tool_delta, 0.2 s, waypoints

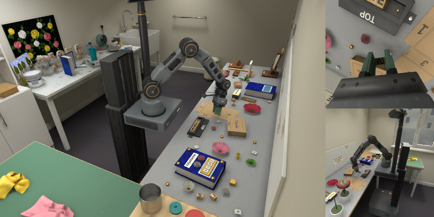R 314 784 1199, -20 95 -24, -13 22 97, 25. Base. Camera 1677, -3 53 85, 100 5 0

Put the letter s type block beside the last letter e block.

R530507506517507464495 B500500500
